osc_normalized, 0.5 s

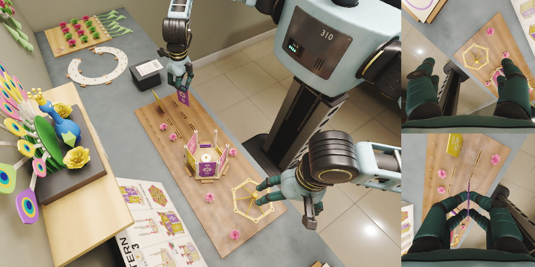R 447 -233 202, 0 -1 -100, -93 -37 0, 0, tips 19 -5 131, 19 7 131, -19 7 130, -19 -6 130. L 442 293 249, 0 0 -100, 74 -67 0, 112, tips 19 66 131, 19 -66 131, -19 -66 131, -19 66 131. Base. Camera 709 322 789, -30 -47 -83, -85 53 0

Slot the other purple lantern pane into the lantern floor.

[-0.018, 0.520, 0.175, -0.002, -0.007, 0.538, 1.00, 0.000, 0.000, 0.000, 0.000, 0.000, 0.000, 0.000, 0.000, 0.000, 0.000, 0.000, 0.000, 0.000, 0.002, 0.000, 0.000, 0.000, 0.000, -1.00, 0.000, 0.000, 0.000, 0.000, 0.000, 0.000, 0.000, 0.000, 0.000, 0.000, 0.000, 0.000, 0.000, 0.000, 0.000]
